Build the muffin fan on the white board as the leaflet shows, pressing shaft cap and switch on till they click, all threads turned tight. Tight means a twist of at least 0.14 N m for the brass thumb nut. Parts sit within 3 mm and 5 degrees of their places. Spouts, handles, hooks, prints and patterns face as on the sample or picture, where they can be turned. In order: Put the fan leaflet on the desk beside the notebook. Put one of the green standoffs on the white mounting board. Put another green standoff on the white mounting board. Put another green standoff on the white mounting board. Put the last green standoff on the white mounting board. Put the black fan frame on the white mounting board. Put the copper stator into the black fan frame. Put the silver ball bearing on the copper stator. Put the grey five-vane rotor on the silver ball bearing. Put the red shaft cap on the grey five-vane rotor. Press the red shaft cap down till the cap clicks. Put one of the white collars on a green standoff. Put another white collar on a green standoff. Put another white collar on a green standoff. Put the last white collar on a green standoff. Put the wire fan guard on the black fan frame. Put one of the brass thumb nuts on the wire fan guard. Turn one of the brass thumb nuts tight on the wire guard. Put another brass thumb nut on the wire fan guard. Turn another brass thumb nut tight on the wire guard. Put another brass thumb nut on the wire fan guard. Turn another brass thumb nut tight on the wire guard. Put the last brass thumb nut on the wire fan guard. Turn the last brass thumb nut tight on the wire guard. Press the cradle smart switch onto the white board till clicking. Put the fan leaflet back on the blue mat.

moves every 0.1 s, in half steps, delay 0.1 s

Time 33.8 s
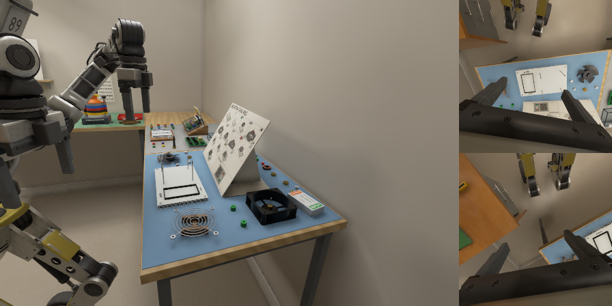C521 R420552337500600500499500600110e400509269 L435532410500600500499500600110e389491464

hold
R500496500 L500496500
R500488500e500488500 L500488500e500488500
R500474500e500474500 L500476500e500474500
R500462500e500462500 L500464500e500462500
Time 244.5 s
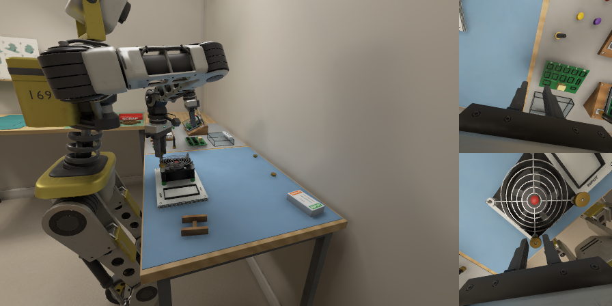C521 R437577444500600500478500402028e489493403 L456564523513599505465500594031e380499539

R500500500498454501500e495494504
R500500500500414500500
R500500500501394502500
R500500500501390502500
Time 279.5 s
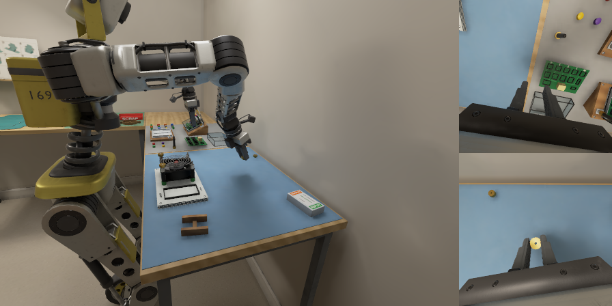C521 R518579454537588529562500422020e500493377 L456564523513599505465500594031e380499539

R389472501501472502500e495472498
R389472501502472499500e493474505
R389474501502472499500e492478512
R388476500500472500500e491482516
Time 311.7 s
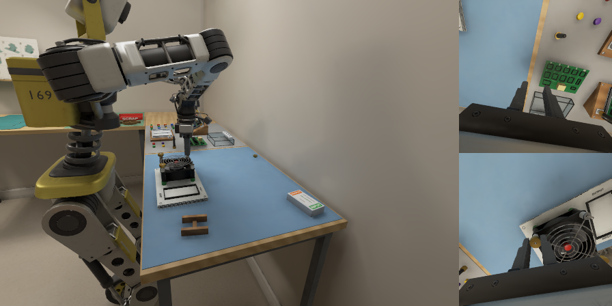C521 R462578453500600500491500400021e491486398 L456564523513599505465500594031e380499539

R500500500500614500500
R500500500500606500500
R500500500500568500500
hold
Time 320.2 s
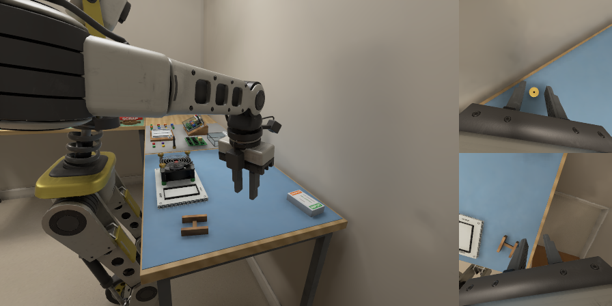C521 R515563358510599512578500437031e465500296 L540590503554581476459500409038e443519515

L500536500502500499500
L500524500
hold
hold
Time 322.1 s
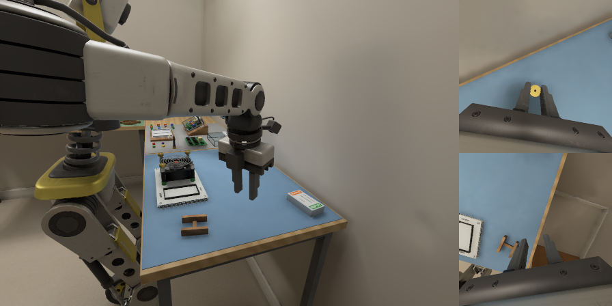C521 R515564358509599512578500437031e465500296 L528585490555582482468501405019e440503521

L431470420498484501500
L433468419500484500500
L431472418500482500500
L431472418500482500500e513504490
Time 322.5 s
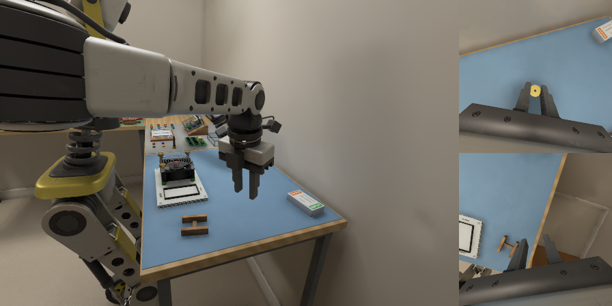C521 R515563358510599512578500437031e465500296 L511577471556582489480501402019e435502525

L429474419500484500500e525500481
L429476419500484500500e536504473
L431476418500484500500e547506462
L429480419500484500500e556500445
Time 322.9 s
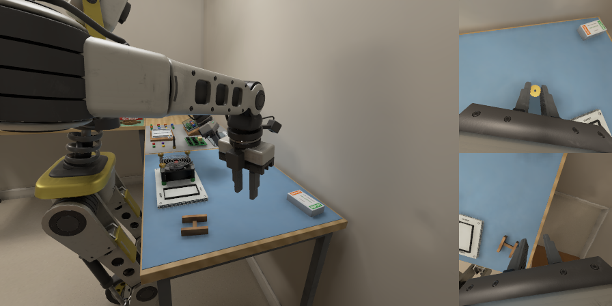C521 R515563358510599512578500437031e465500296 L497572456558582496491501400019e440503521

L429482419500484500500e565500431
L429482419499482498500e566510418
L436486426499484498500e558520414
L446494440499488498500e545524419
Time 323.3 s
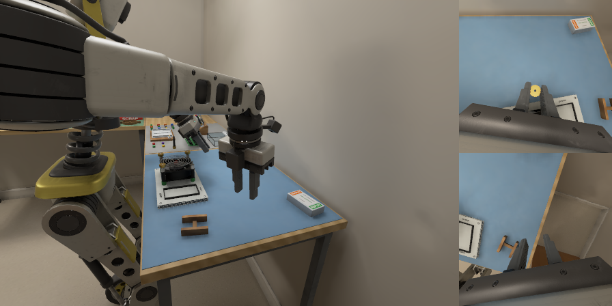C521 R515564358510599512578500437031e465500296 L480567436559581503505500400019e455505502

L463502457500492500500e531520436
L480512478
L493516494500498500500
L498514501
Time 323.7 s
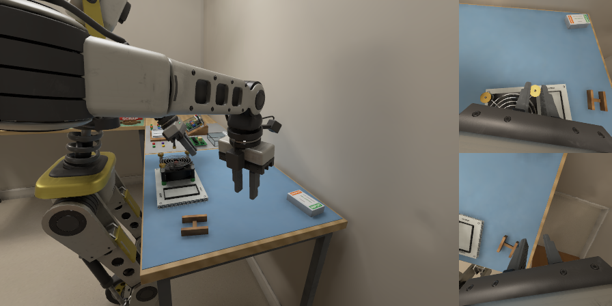C521 R515563358510599512578500437031e465500296 L473568429559581506510501400019e459508494

L500508500
L502506499
hold
L500502500
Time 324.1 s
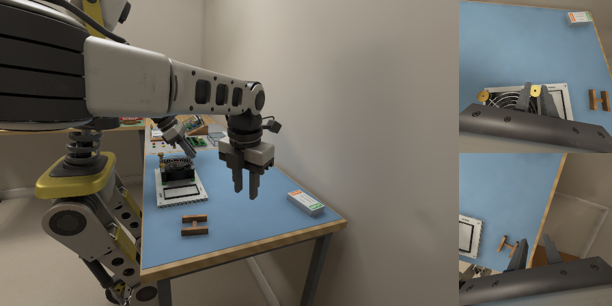C521 R515563358510599512578500437031e465500296 L473570429559581506510500401019e459509493

L500502500
hold
hold
hold
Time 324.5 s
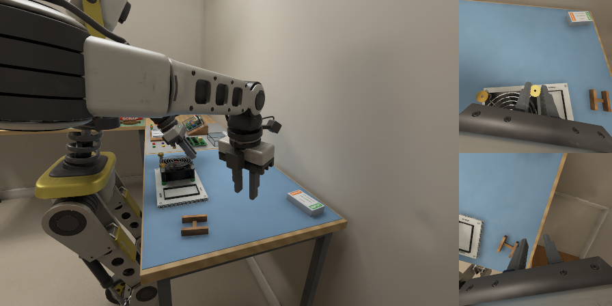C521 R515563358510599512578500437031e465500296 L473571429559581506510500400019e459510493

L497506499
L497512497
L499516498
L500516500
L500518500
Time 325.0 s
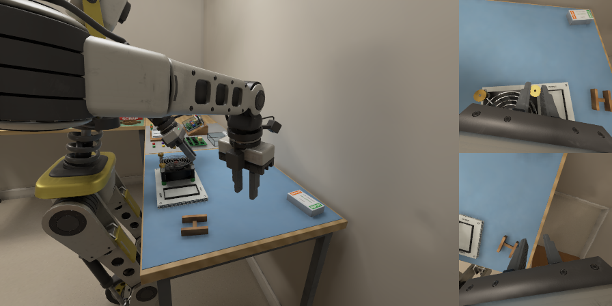C521 R515563358510599512578500437031e465500296 L473573429559581506510500401019e459511493

L500518500
L500510500
hold
hold
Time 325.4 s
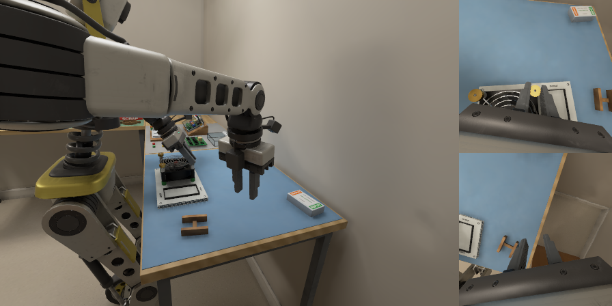C521 R515563358510599512578500437031e465500296 L473576428559581506510500400019e459513492

L500502500502500499510
L500502500502500499509
L500500500500500500500
hold
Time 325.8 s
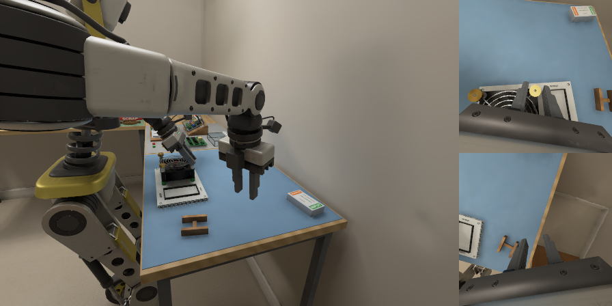C521 R515563358510599512578500437031e465500296 L473576428559580506510501400028e459513492

L500500500500500504500
L500500500499500509500
L500502500498500518500
L498502501497500529500
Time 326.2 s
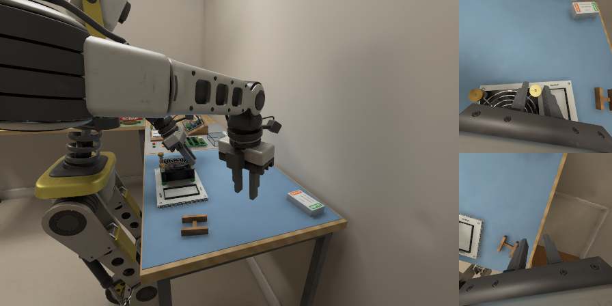C521 R515563358510599512578500437031e465500296 L473576429555583506510501400028e459513493

L498502501495500536500
L497502499495500536500e493490520
L497502499495500536500
L496502500495500536500
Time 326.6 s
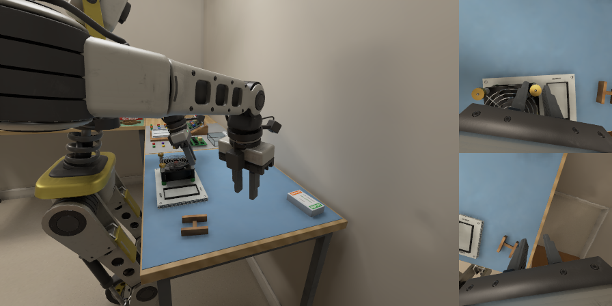C521 R515564358510599512578500437031e465500296 L472577429532595504510501400028e458511497

L496502500495500536500
L496502500496500534500
L497502499496500527500
L497502499497500519500
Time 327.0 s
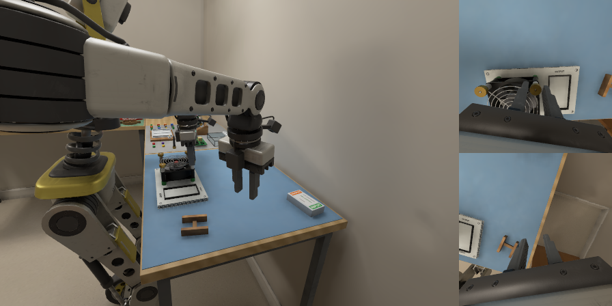C521 R515563358510599512578500437031e465500296 L471577428507600501510500400028e457512499

L498500501498500512500
hold
L500500500
hold
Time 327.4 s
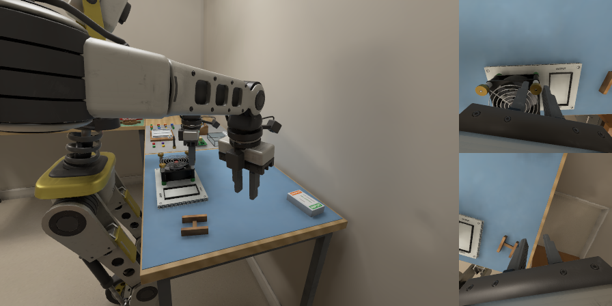C521 R515563358510599512578500437031e465500296 L471577428500600500510500400028e457513499

L500500500500500500472
hold
hold
L500500500
L500500500502524499500
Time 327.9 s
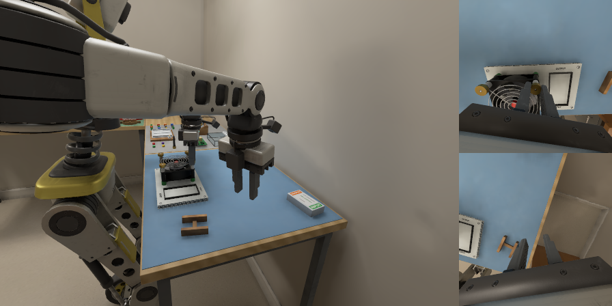C521 R515563358510599512578500437031e465500296 L471577428499600500510500400019e457513499

L500500500502566499500
L500500500500596500500
L500500500500606500500
L500500500500608500500e503484497
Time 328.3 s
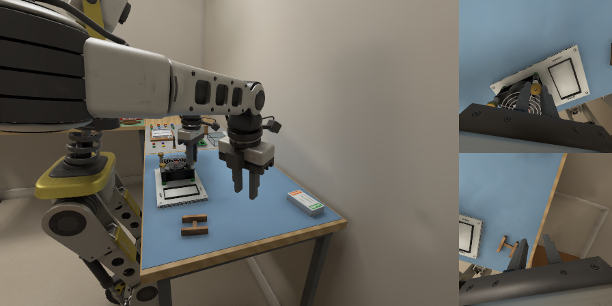C521 R515563358510599512578500437031e465500296 L471577428500600500460500408019e457512498

L500500500500608500500
L500500500500608500500
L500500500498608501500
L500500500498608501500
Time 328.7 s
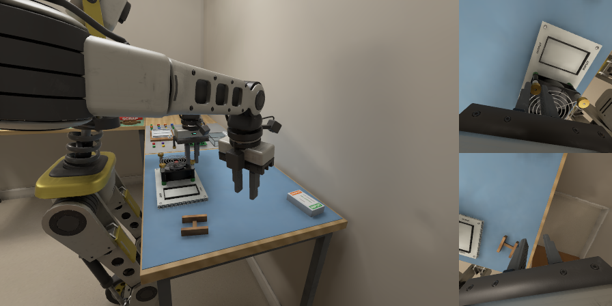C521 R515563358510599512578500437031e465500296 L471577428500600500407500464019e457509498

L500500500500608500500
L500500500500608500500
L499500498500608500500
L499500498500608500500
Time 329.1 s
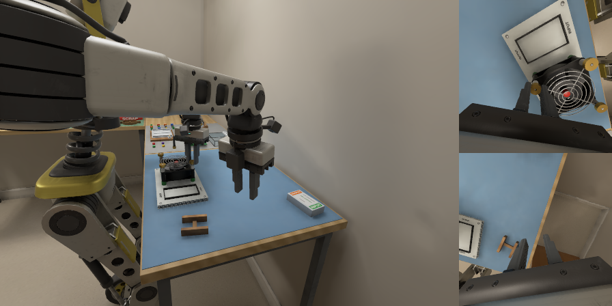C521 R515563358510599512578500437031e465500296 L471577428500600500409500541019e458507498

L499500498501610502500
L498500501501610502500
L498500501500608500500e502488495
L498500501500608500500
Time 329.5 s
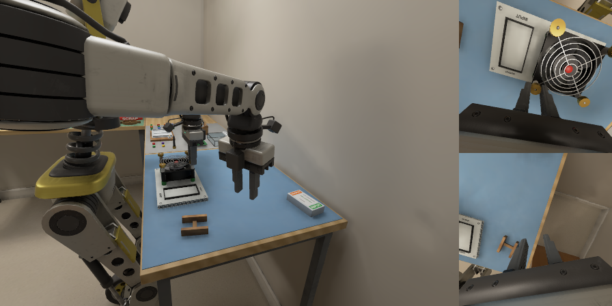C521 R515564358509599512578500437031e465500296 L471577428500600500475500597019e458504497

L498500501500608500500
L498500501500608500500
L498500501501608502500
L498500501501608502500
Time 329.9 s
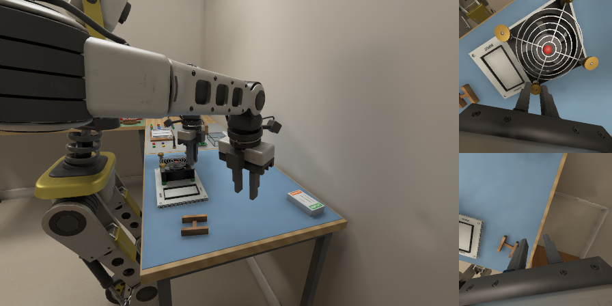C521 R515563358509599512578500437031e465500296 L471577428500600500543500590019e458503497

L498500501500608500500
L498500501500586500500
L498500501500544500500
hold
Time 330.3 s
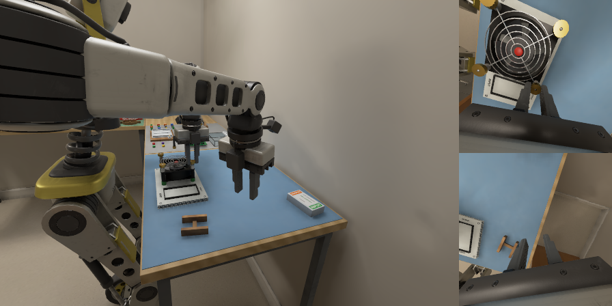C521 R515563358510599512578500437031e465500296 L471577428500600500590500544019e458502497

hold
L499500503500498500510
L499500503500498500509
L500500500500492500500
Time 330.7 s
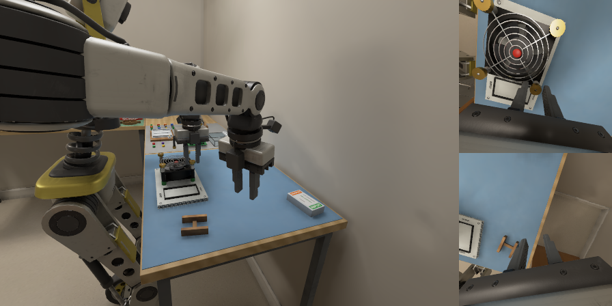C521 R515563358510599512578500437031e465500296 L471577428500600500591500543029e458502497

L500500500500454500500
L500500500500412500500e500498500
L500500500500392500500
L502500499500390500500
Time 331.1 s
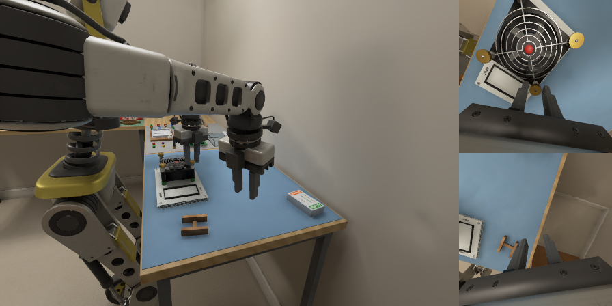C521 R515563358510599512578500437031e465500296 L471577428500600500565500576028e458502497

L502502499500390500500
L500500500500388500500
L500500500500388500500
L500500500500388500500
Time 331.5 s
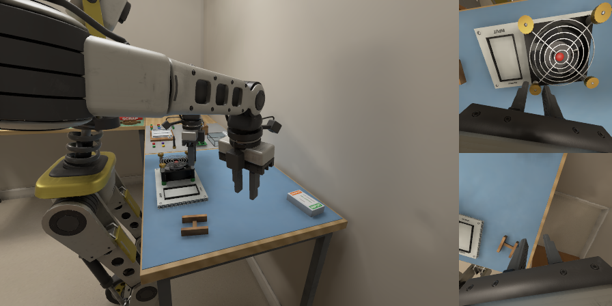C521 R515563358510599512578500437031e465500296 L471577428500600500489500599028e458504497

L500500500500388500500
L500500500500388500500e500502500
L500500500500390500500
L500500500500390500500
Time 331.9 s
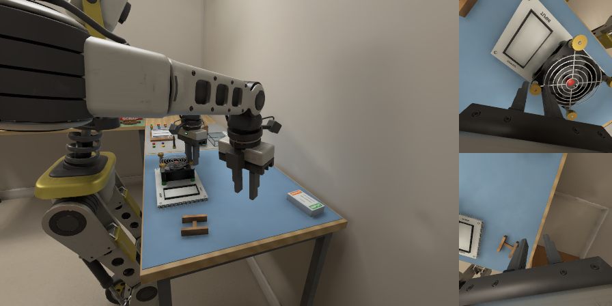C521 R515564358509599512578500437031e465500296 L471577428500600500420500560028e458505497

L500500500500388500500
L500500500500388500500
L500500500500388500500
L500500500500388500500
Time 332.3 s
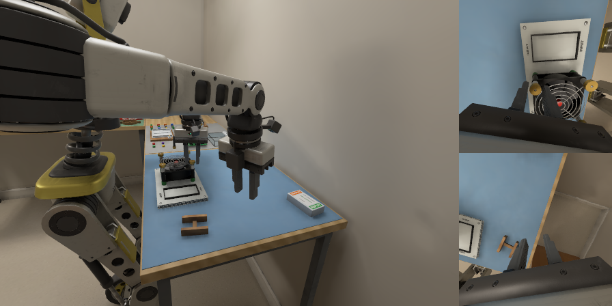C521 R515563358510599512578500437031e465500296 L471577428500600500404500472028e457508498

L500500500502390499500
L500500500502390499500
L500500500500388500500
L500500500500388500500
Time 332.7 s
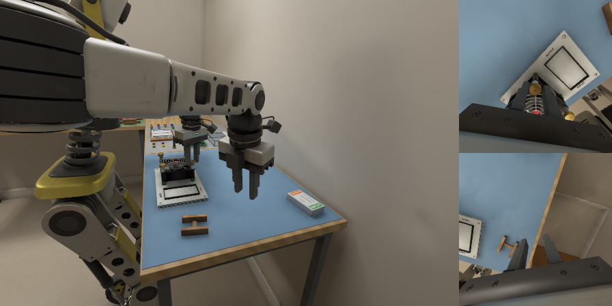C521 R515563358510599512578500437031e465500296 L471577428500600501445500416028e457510498

L500500500500388500500e498510501
L500500500500388500500
L500500500500388500500
L500500500500390500500
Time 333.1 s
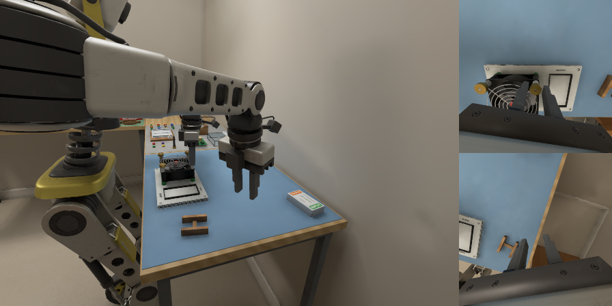C521 R515563358510599512578500437031e465500296 L471577428500600500524500403028e457513499

L500500500502390499500
L498500501502388499500
L499500498500388500500e498510501
L500500500500396500500
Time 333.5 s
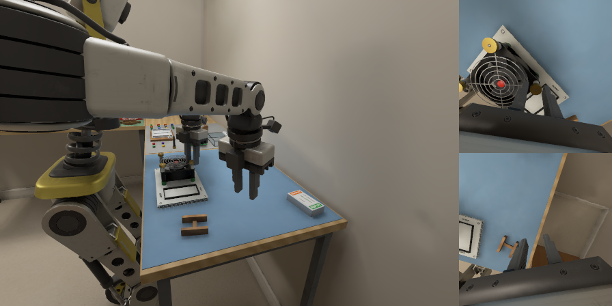C521 R515563358510599512578500437031e465500296 L471577428500600500587500451028e456516499

L500500500500434500500
hold
L500500500500496500500
L500500500500500500472
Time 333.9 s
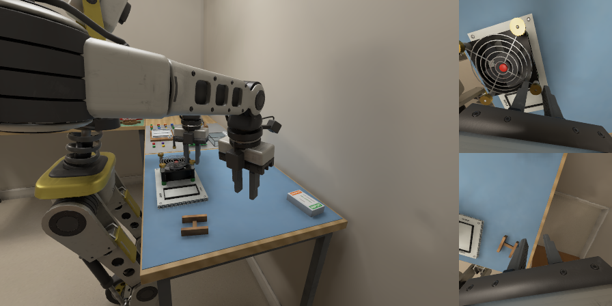C521 R515563358510599512578500437031e465500296 L471577428500600500599500489028e456518499

hold
hold
hold
L500500500500508500500
L500500500500546500500
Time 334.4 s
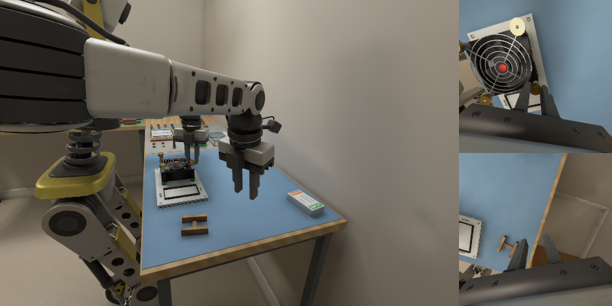C521 R515563358510599512578500437031e465500296 L471577428500600500599500488020e456518499

L500500500500588500500
L500500500500610500500
L500500500500614500500
L500500500500614500500
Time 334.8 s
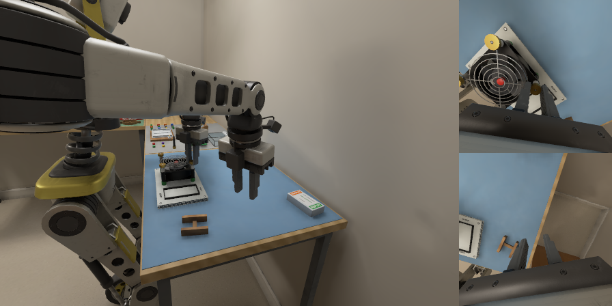C521 R515563358510599512578500437031e465500296 L471577428500600500580500440020e456516499

L498500501500612500500
L498500501500612500500
L498500501500614500500
L498500501500614500500
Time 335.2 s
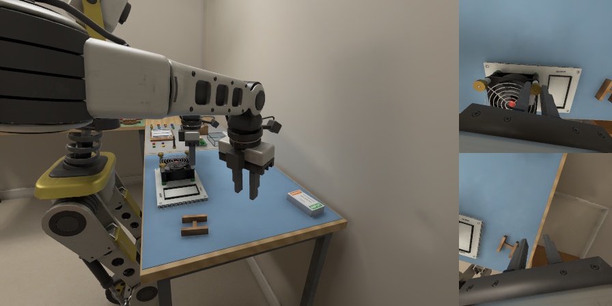C521 R515563358509599512578500437031e465500296 L471577428500600500510500400020e457513499

L498500501501614502500e504478499
L498500501501614502500
L498500501500614500500
L498500501500614500500
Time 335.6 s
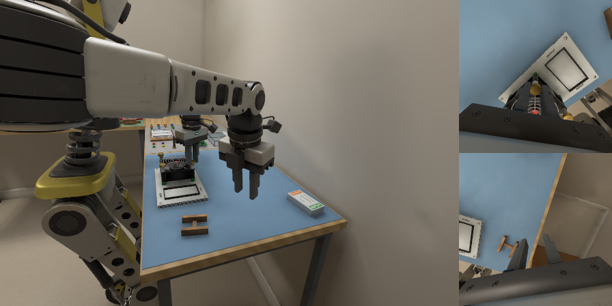C521 R515563358510599512578500437031e465500296 L471577428500600500432500426020e457509498

L498500501500614500500
L498500501501612502500
L498500501501612502500
L500500500500614500500
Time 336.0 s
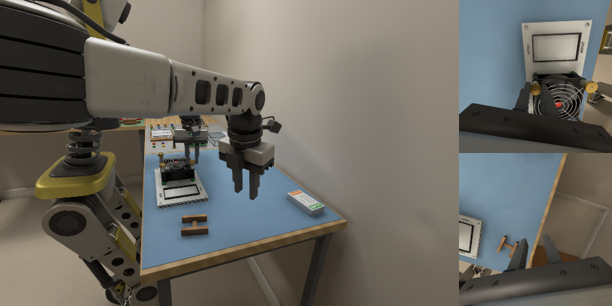C521 R515563358510599512578500437031e465500296 L471577428500600500400500500020e458507498

L500500500500614500500
L500500500500614500500
L500500500501614502500
L500500500501614502500
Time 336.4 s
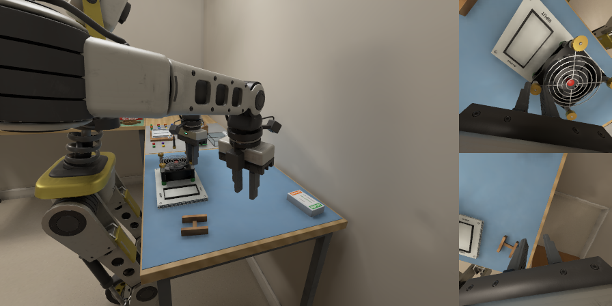C521 R515563358510599512578500437031e465500296 L471577428500600500433500574020e458505497

L500500500500614500500
L500500500500614500500
L500500500500614500500e501484497
L500500500500612500500
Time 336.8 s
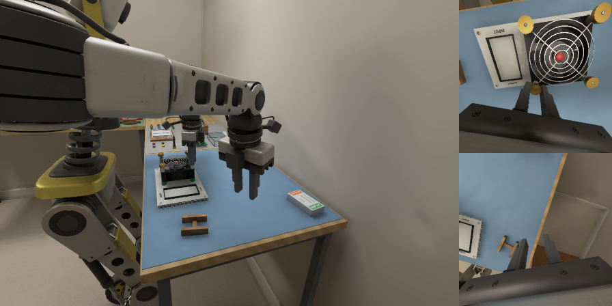C521 R515563358510599512578500437031e465500296 L471577428500600500510500599020e458504497

L500500500500612500500
L500500500501614502500
L500500500501606502500
L500500500500568500500
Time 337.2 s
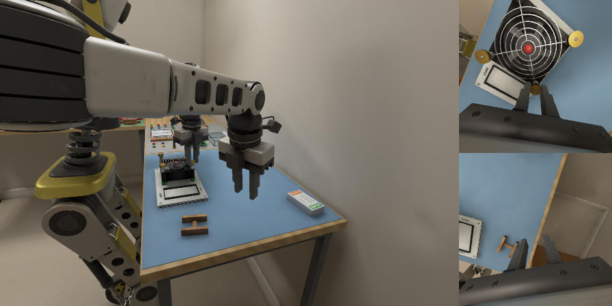C521 R515563358510599512578500437031e465500296 L471577428500600500580500560020e458502496

hold
hold
L500500500500500500500
hold
L500500500500500500510
